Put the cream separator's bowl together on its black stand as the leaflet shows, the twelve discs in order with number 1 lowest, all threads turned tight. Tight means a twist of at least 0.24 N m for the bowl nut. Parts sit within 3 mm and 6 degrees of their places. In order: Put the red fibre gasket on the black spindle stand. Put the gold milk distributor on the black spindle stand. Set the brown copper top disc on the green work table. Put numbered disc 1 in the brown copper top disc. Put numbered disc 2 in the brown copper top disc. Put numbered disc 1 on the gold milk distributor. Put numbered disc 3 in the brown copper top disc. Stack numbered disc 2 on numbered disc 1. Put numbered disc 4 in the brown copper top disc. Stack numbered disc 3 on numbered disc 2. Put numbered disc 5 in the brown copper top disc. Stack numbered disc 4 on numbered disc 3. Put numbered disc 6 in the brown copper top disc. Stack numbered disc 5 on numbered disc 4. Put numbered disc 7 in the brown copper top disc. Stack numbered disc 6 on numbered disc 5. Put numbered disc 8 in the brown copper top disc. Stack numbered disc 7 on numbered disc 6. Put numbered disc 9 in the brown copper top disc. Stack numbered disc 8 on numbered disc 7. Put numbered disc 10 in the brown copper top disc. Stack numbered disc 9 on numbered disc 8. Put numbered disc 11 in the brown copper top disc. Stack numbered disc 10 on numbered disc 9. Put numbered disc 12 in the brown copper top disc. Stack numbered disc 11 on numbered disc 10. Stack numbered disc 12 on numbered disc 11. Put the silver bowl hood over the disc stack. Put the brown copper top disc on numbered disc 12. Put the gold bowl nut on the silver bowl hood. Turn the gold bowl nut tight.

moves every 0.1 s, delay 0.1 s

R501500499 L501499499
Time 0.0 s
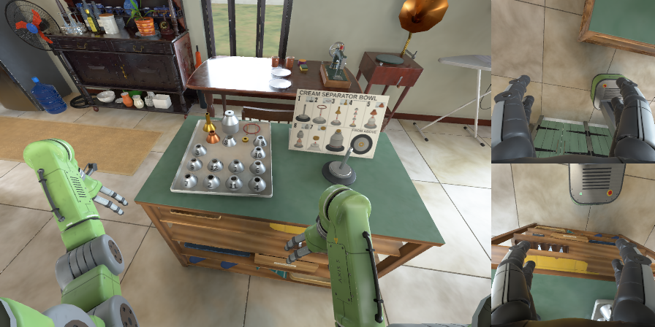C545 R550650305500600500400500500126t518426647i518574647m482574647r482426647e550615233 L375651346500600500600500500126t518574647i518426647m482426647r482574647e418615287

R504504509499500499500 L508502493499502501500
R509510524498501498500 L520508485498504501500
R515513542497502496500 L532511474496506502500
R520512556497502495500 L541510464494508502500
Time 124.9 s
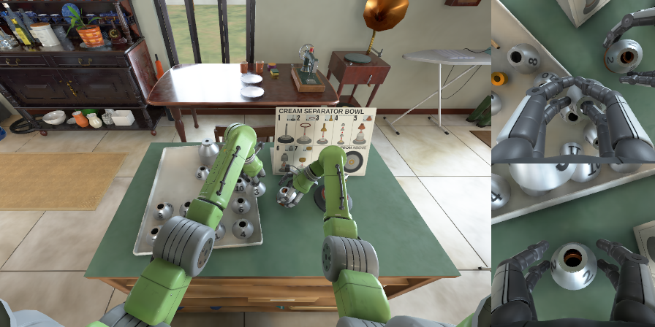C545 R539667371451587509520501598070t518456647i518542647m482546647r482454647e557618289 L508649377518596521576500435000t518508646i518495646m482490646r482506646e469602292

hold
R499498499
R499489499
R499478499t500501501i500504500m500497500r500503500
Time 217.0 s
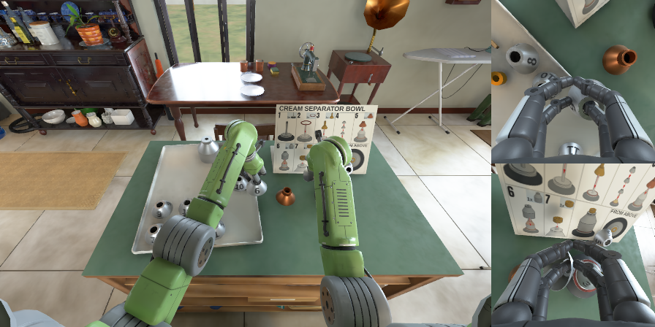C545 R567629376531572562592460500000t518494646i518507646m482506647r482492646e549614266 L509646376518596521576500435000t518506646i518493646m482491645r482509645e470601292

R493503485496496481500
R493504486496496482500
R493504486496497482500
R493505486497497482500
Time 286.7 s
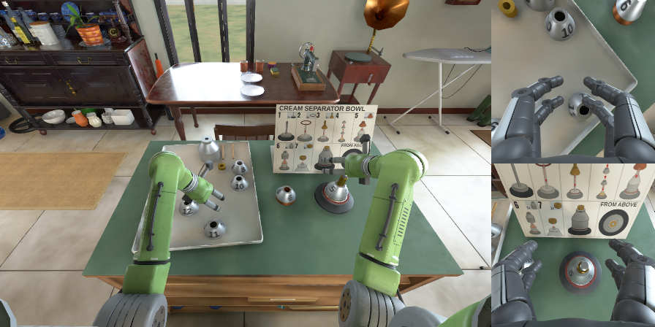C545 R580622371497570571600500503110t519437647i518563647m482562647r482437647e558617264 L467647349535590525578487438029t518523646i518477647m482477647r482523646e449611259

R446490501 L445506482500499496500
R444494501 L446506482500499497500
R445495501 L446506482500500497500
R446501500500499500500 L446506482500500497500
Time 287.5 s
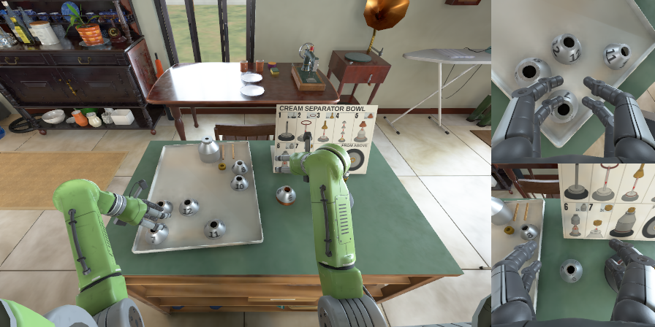C545 R542629372498571571600500504110t519437647i518563647m482562647r482437647e549619260 L424652335544586527577479440029t518523646i518477647m482477647r482523646e441612256

R498554499 L481513493
R501554499 L494510496
R502550499
R501539498 L501500499
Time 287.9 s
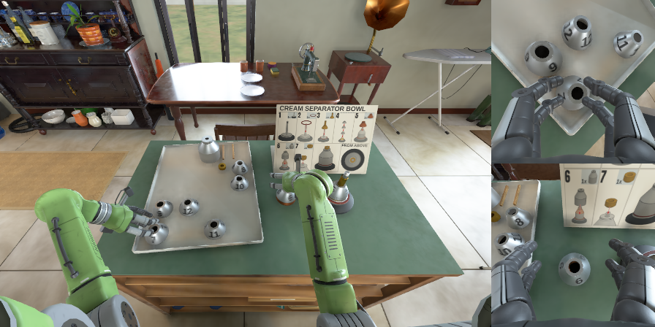C545 R541651372497571571600500504110t519437647i518563647m482562647r482437647e549626254 L419656333545585527577479440029t518523646i518477647m482477647r482523646e439613257

R501527498
R500514499
hold
hold
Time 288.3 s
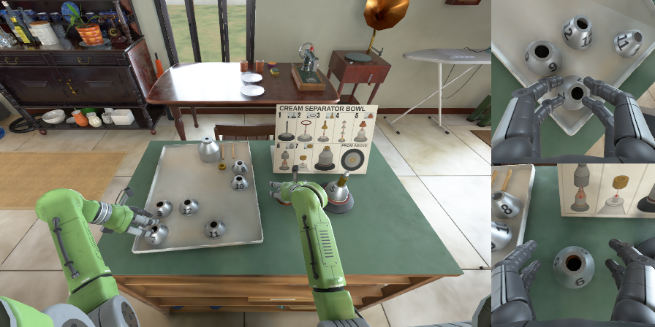C545 R541658372497571571600500504110t519437647i518563647m482562647r482437647e549628252 L419656333544586527577479440029t518523646i518477647m482477647r482523646e439613257

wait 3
R501499499
R502500499 L502499499
hold
Re500509502 Le497519504
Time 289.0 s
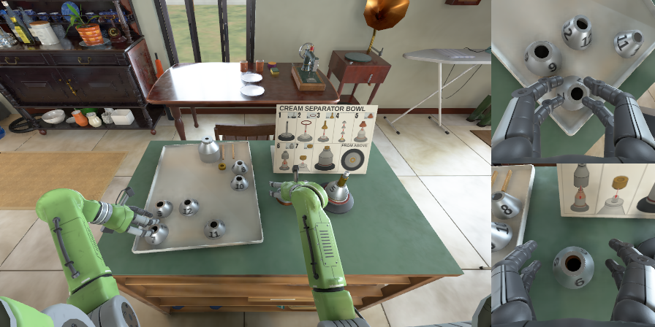C545 R542658372497571571600500504110t519437647i518563647m482562647r482437647e549628252 L420656333544586527577479440029t518523646i518477647m482477647r482523646e439613257

R501499499
hold
R500500499t500503500i500498500m500499500r500502500 L501501500t500498500i500503500m500503500r500498500
R500504499t500509500i500492500m500493500r500507500 L501505504t500496500i500505500m500505500r500496500
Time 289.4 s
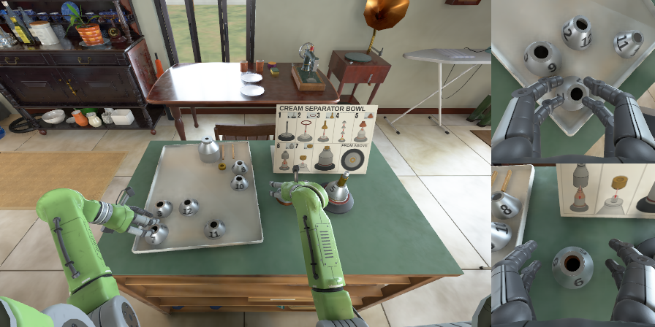C545 R542658372497571571600500504109t519438647i518563647m482562647r482437647e549631253 L420656333544586527577479440028t518522646i518478647m482477647r482523646e439613257

R500509499t500505500i500499500m500499500r500501500 L500510508r500496500
R501511499t500501500i500497500m500498500r500502500 L498513511t500496500i500505500m500505500r500496500
R500510499t500497500i500498500m500499500r500501500 L497514512t500496500i500505500m500505500r500496500
R500507499t500501500i500496500m500497500r500504500 L497509508t500496500i500505500m500505500r500496500
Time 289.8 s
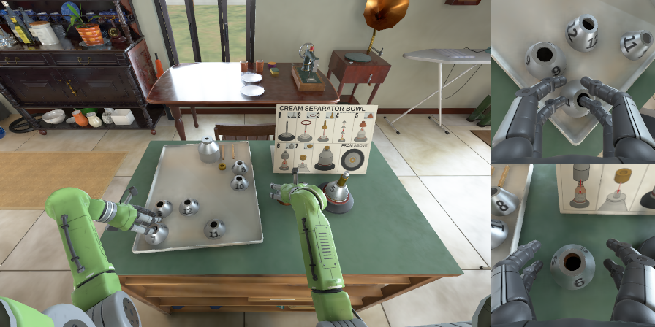C545 R542663372497571571600500504100t519442647i518557647m482558647r482441647e549632252 L419662338545586526577478440016t518516646i518484647m482484647r482517646e437615260

Rt500503500i500495500m500497500r500504500 L499503502t500496500i500505500m500505500r500496500
Rt500504500i500496500m500496500r500504500 Lt500496500i500505500m500505500r500496500
Rt500503500i500497500r500504500 Lt500496500i500505500m500500499r500495500
Rt500502500m500497500 Lt500496501i500505500m500499500r500501500e498507502
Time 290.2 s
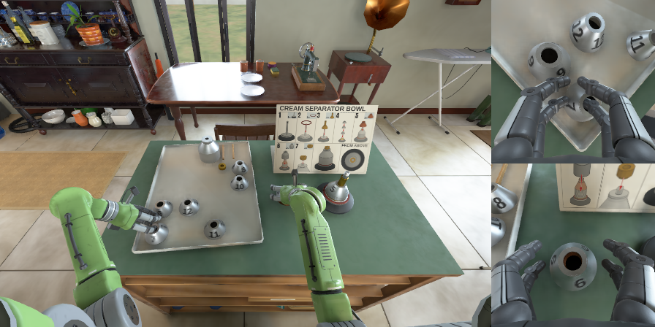C545 R542663372497571571600500504092t519446647i518553647m482555647r482446647e549632252 L419662339544586527577479440006t518512646i518489647m482487647r482515647e437615260

Rt500499500i500497500 Lt500496501i500505500r500501500
Rt500501500i500495500m500497500r500503500 Lt500495500i500505500e498505502
Rt500499500i500499500m500500499r500501500 Lt500498499i500501499m500501499r500498499
Rt500503500i500498500m500497500r500504500 Lt500496497i500506496m500508497r500491497
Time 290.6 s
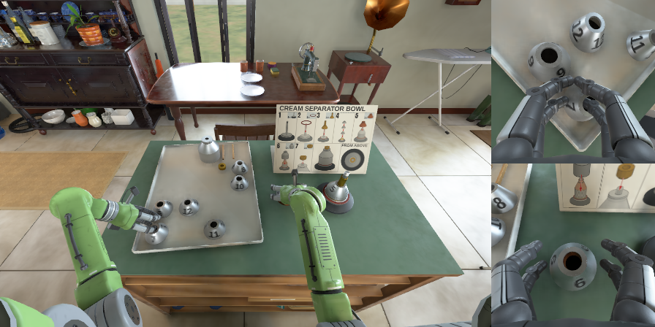C545 R542663372497571571600500504088t519446647i518550647m482552647r482448647e549632252 L419662339544586527577479440000t518508647i518494647m482486647r482516647e437617260

Ri500497500m500498500r500502500 Lt500490495i500515492m500516493r500483493
Rt500508500i500495500m500495500r500504500 Lt500485492i500522488m500523489r500476489
R500499499t500504500i500495500m500495500r500504500 Lt500491496i500513494m500511496r500489496
Rt500503500i500495500m500495500r500504500 Lt500498499i500503499m500500501r500501500
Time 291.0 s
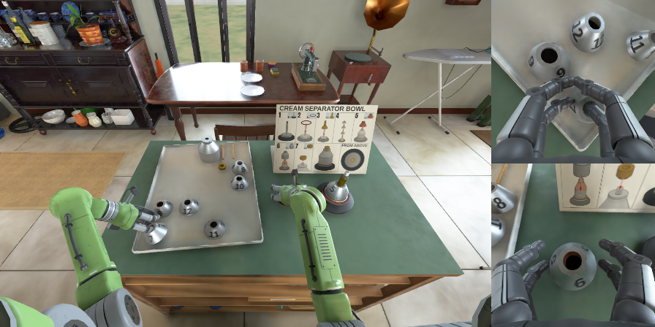C545 R542663372497571571600500504078t519452647i518546647m482548647r482452647e549632252 L419662339544586527577479440000t518506646i518496645m482493644r482508644e437617261

Rt500502500i500497500m500495500r500504500 Lt500500499i500501500m500499501r500501501
Rr500504500 Lt500500499i500501499
Rt500503500m500501500r500499500 L501499499r500499500
Rt500503500m500501500r500499500 L500493499t500498499i500502499
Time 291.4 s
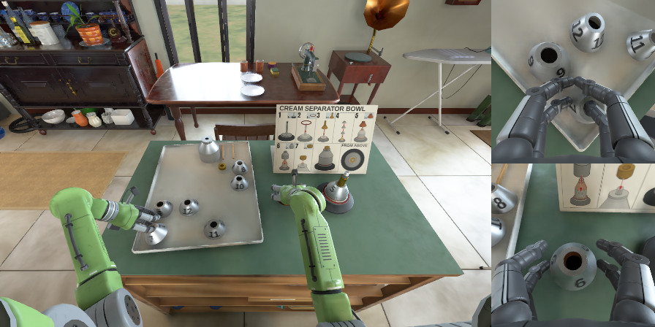C545 R542663372497571571600500504073t519454647i518543647m482547647r482453647e549632252 L419662339544586527577479440000t518508646i518495645m482492645r482510646e437617260

Rt500501500i500496500m500496500r500504500 L500486499
L500477499
Rt500501500i500495500m500494500r500506500 L501472499
Rr500505500 L501474499i500503499
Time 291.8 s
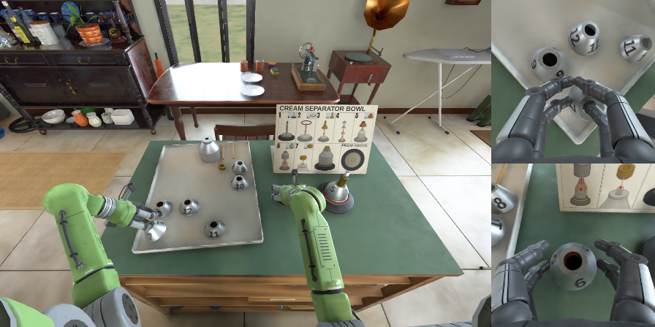C545 R542663372497571571600500504067t519456647i518539647m482546647r482454647e549632252 L419653339544586527577479440000t518508645i518495645m482492645r482510646e437613261

L501481499
L500489499
Ri500505500m500497500r500504500 Lt500497500i500503499e496513506
Rm500496500r500505500 Le496515505
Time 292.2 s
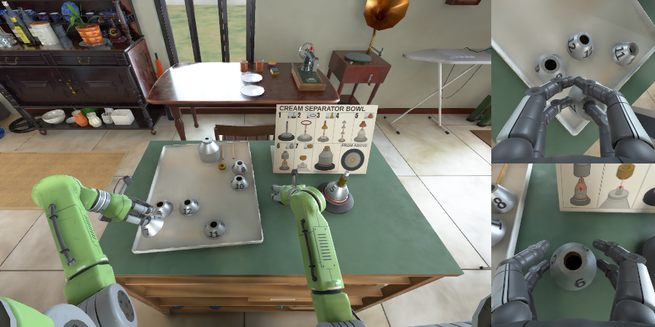C545 R542663372497571571600500504066t519457647i518539647m482546647r482454647e549632252 L419649339544586527577479440000t518508646i518495645m482492645r482510646e436611261

hold
Rm500495500r500506500 Lt500497499i500504499m500501500
R500498499m500494500 L503499500t500497499r500498499
R500490499r500507499 L511499502
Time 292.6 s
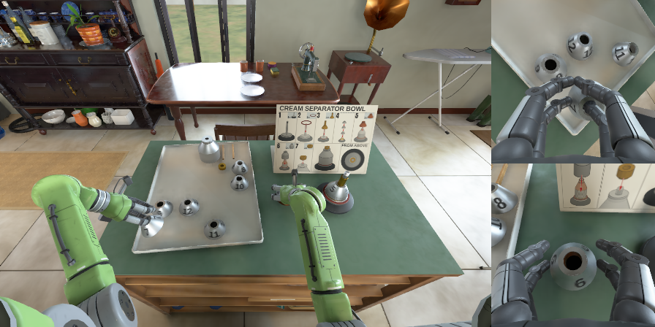C545 R542663372497571571600500504070t519457647i518543647m482546647r482454647e549632252 L419649339544586527577479440000t518507646i518494646m482492645r482510645e436611261

R501479499m500493500r500508499 L522499505500501501500
R501465499r500508499 L537498510500501503500i500505498
R501455499m500492500r500508500 L549497514500501504500
R501448499r500509500 L556497515499501504500
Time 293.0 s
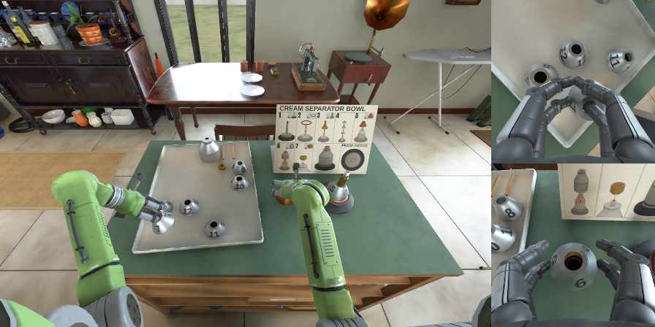C545 R542650372497570571600500504070t519457647i518543647m482546647r482455646e549629254 L432649343541587526577481439000t518507646i518495646m482492645r482509645e441612260

R501446499m500491500 L557497516499501504500t500496498
R505445499r500510500 L557497516500501503500t500497498i500504498
R513448499m500490499 L557498516500501503500
R528458499500500502500m500489499 L557498516500501503500t500497499
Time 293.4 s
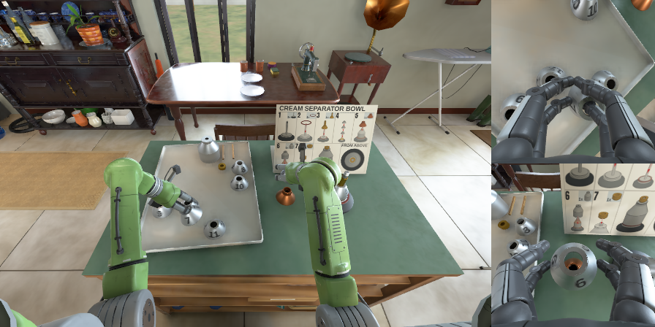C545 R544628372497570571600500504070t519457647i518543647m482546647r482455647e549621260 L456648350537590524577485438000t518507646i518495646m482492645r482509645e447612261

R541470498500500505500r500511499 L557497516500501504500
R551484498499500506500m500489499 L557497516500501504500t500497499
R555493497499500506500m500488499r500512499 L557497517500501503500
R556498497500500506500r500512499 L557498517500501503500
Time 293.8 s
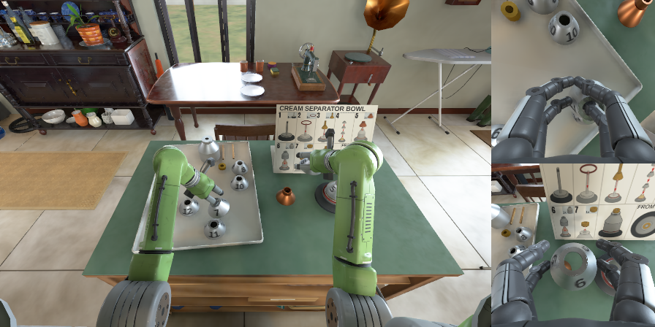C545 R563620371492570570600508504070t519457647i518543647m482545646r482455646e554617263 L479648357532592523577489437000t518507646i518495646m482492645r482509645e453611268

R555500497500501506500m500487499r500513499 L556497516501501504500i500503499
R554501497500501506500 L557497516501501504500
R550504497500500505500r500514499 L556497516500501503500
R536517498500500503500m500486499 L556497516500501503500
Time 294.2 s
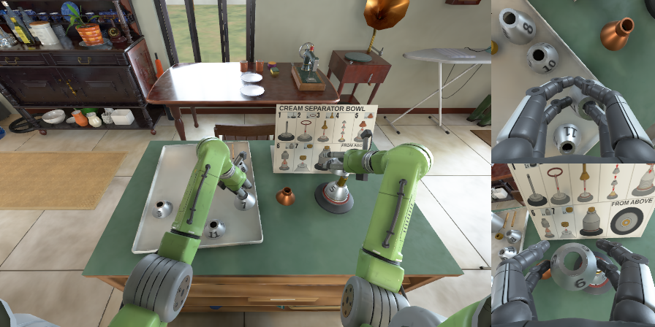C545 R585621370486569570599516504070t519457647i518543647m482545646r482455646e562614266 L502647363527594522577493436000t518507646i518494646m482492645r482509645e462607278

R520530499 L556497516500501503500
R507534498m500485499r500515499 L555497517500501503500
R501529498 L554496517500501503500
R499523498m500484499r500516499 L551496515501501503500
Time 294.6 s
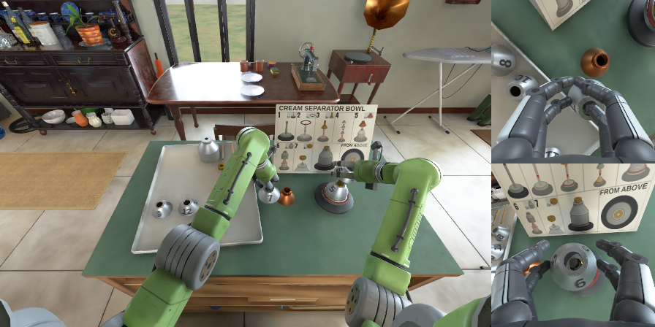C545 R590634370485569570598517504070t519457647i518543647m482545646r482455646e562619264 L525647370522595520576497435000t518507646i518494646m482492645r482509645e476600290

R499519498 L546498513501501503500
R499511498 L534503510501500502500
Rm500483499r500517499 L521509507501500501500t500498499
L508515503
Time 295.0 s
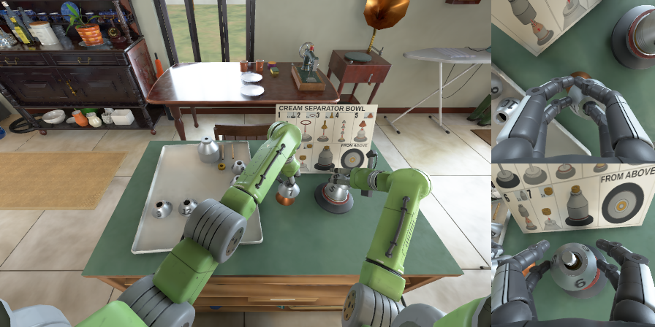C545 R590639370485569570598517504070t519457647i518543647m482545646r482455647e561621263 L541649375518596521575500434000t518507646i518494646m482492645r482509645e486593297

L501516500
Rm500482499r500518498 L497511499
Re502505503 Le501519503
Rr500519498
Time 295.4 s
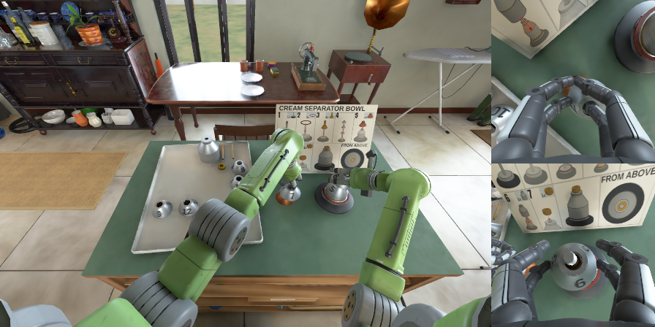C545 R590639370485569570598517504070t519457647i518543647m482545647r482455647e562621263 L541653375518596521575500434000t518508646i518494646m482492645r482509645e487595297

Rm500481498
Rr500520498
hold
Rm500480498
Rr500521498 Le502516504
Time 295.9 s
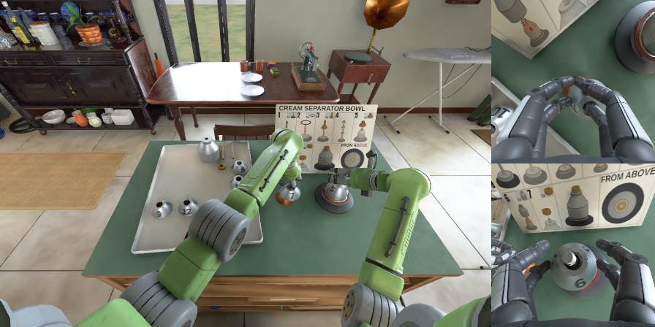C545 R590639370485569570598517504070t519457647i518543647m482545647r482455647e562622263 L541653375518596521575500434000t518508646i518494646m482492645r482509645e487595297

R499499499m500479498 L499499499t500497499
hold
hold
R498499499m500478497r500522497
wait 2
Rm500477497r500523497
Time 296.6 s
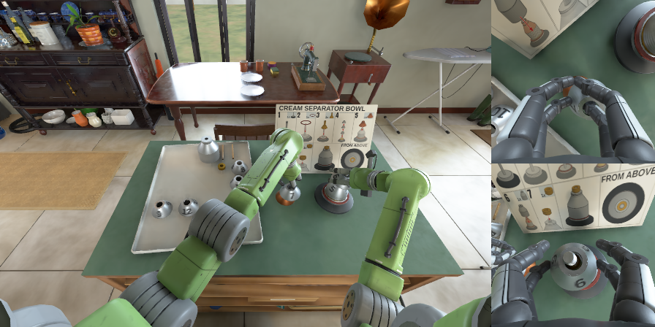C545 R590639370485569570598517504070t519457647i518543647m482545647r482455647e562622263 L541653375518596521575500434000t518507646i518494646m482492645r482509645e487595297

hold
R499500499 Lt500499499i500502499m500500499r500499500
R499502500r500524497 L499500499t500506500i500493500m500494501r500505501
R499503500m500476497 L499501499t500514500i500485500m500488501r500511501
R498502500 L499501499t500515500i500483501m500487501r500513501
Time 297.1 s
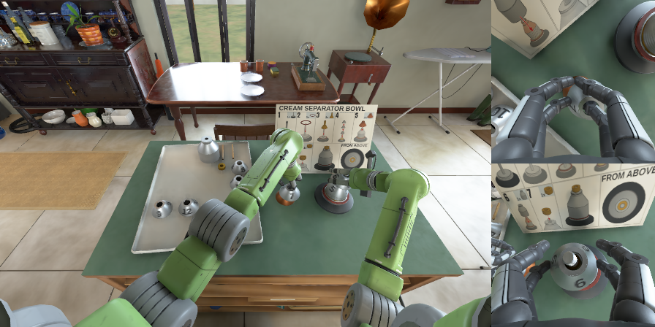C545 R590640370485569570598517504070t519457647i518543647m482545647r482455647e562622263 L541653375518596521575500434008t518514646i518489646m482487646r482514646e487595297

R498502499r500525496 Lr500511501
R497502498m500475496 L499500498t500504500
R497501498 Lr500502500
R497501499r500526496
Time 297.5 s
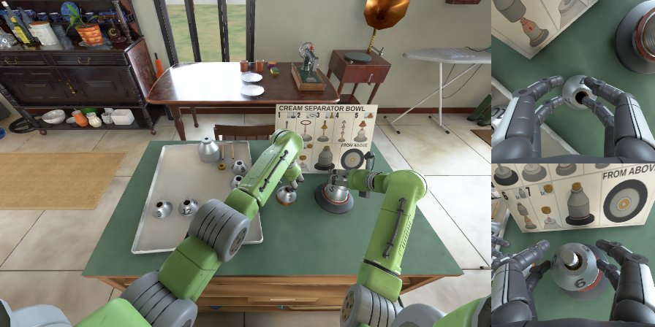C545 R589641370485569570598517504070t519457647i518543647m482545646r482455646e561623263 L541654375518596521575500434030t518524646i518477647m482478646r482524647e487596297

R498502499 L500494496r500499500
R498503499m500474496 L502487492
R499505499500500498500 L503480490t500499500
R499507498500500493500r500527496 L502478491
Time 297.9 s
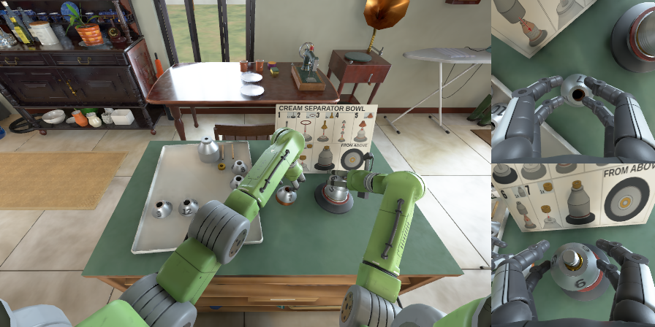C545 R589643370486570570599516504070t519457647i518543647m482545646r482455646e561623263 L542649373519596521575500434030t518523646i518477647m482478646r482523647e487594295

R500511498500500489500m500473496 L500482494
R500513499501500487500 L499490497
R500515500501500490500
R500513499m500472496
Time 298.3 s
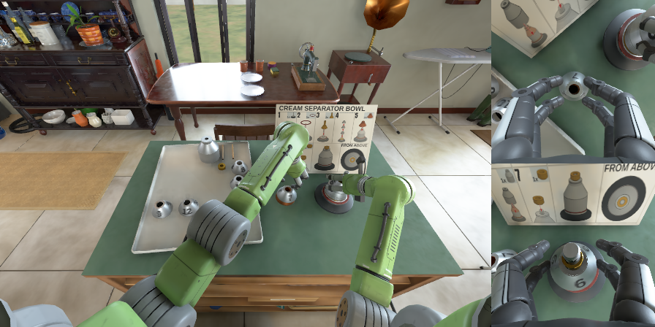C545 R590648371496571571600501504070t519457647i518543647m482545647r482455646e558626260 L543645372518596521575500434030t518523646i518477647m482478646r482523647e487592295

R499510499r500528495
R499505499m500472495 Le502503503
Rr500529495
Rm500471495
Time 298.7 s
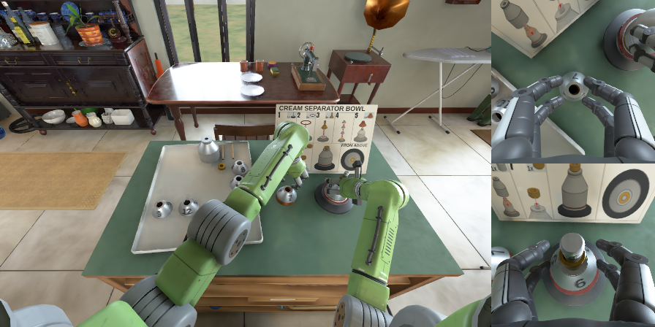C545 R590652371497571571600500504070t519457647i518543647m482545646r482455646e558627259 L543645372518596521575500434030t518523646i518477647m482478646r482523647e487593295

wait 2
Rr500530495
Rm500470495
L498499499
hold
Rr500531495
Rm500469495 L498499498
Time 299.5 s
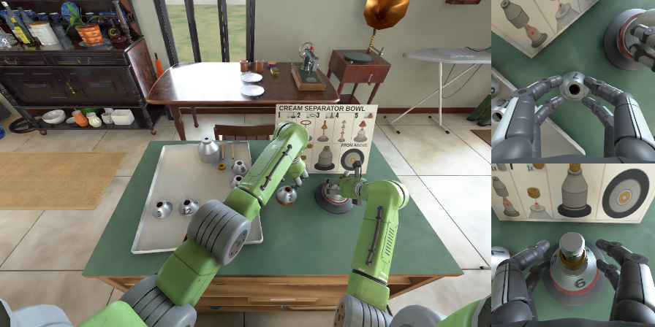C545 R590652371497571571600500504070t519457647i518543647m482545646r482455646e558627259 L543645372518596521575500434030t518523646i518477647m482478646r482523647e487593295

Rm500469494r500531494
Rt500497500i500504500m500472496r500528496 L498498499
Rt500491500i500509500m500478498r500522498 L495490502
Rt500486500i500514500m500485500r500515500 L491484505500499500500
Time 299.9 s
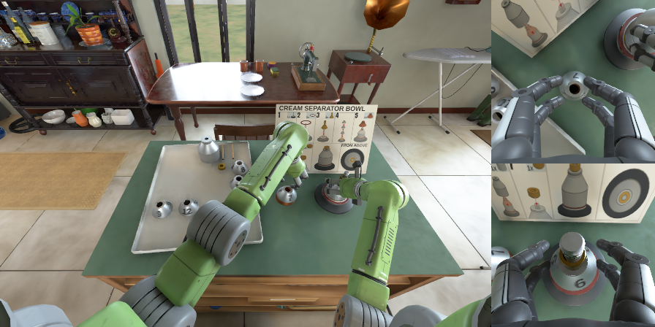C545 R590652371497571571600500504077t519453647i518547647m482545647r482455647e558627259 L542644372518596521575500434030t518523646i518477647m482478646r482523647e487593295

Rt500484500i500516500m500493503r500507503 L486487508501493498500
Rt500488500m500497503r500504503 L481496511502487497500
Rm500500503r500501503 L475503515503483496500
Rm500503501r500498501 L470505520503482495500
